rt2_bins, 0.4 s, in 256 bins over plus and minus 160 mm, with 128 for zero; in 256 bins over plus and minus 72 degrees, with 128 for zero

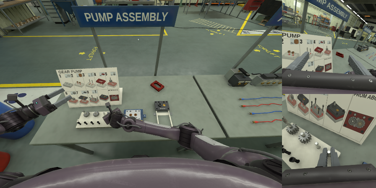R 458 215 50, 58 46 -67, 62 -79 0, 8. L 457 393 281, 75 -66 -7, -63 -74 24, 110. Base. Camera 130 1 675, 62 -3 -78, -4 -100 0

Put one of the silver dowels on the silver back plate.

0 129 116 158 128 128 128 254 128 128 128 128 128 128 0 128 128 128
